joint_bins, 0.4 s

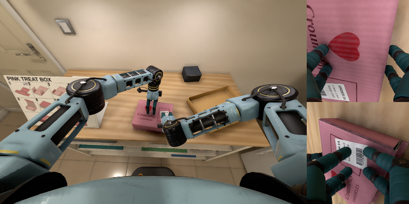R joints 78 31 -116 132 25 -86 -69, 381 -70 78, 59 2 -81, -81 -2 -59, 17, tips 19 -17 131, 19 16 131, -19 16 130, -19 -17 131. L joints 77 0 -98 50 -87 86 40, 490 6 55, -23 4 -97, 96 -17 -24, 87, tips 18 52 131, 19 -52 131, -19 -51 131, -19 52 132. Torso joints 787. Base. Head 0 54. Camera 125 -1 617, 58 0 -81, 0 -100 0

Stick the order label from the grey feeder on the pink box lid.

129 129 129 124 129 132 125 41 128 128 128 128 128 129 128 128 128 128 128 128 128 129 128 129 128 128 128 164 128 125 129 128 130 128 128 132 128 128 124 129 128 128 128 128 128 128
